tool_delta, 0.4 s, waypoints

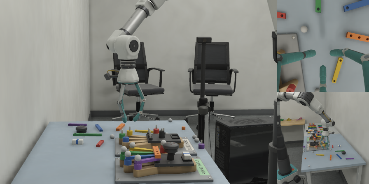R -39 389 1731, 1 100 0, 50 0 86, 36, tips 0 -25 200, 21 12 199, -21 13 199. Base. Camera 458, 0 16 99, 100 0 0

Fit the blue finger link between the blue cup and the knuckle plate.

R604519500500501558501t500501500i500500500m500500500 B500500500
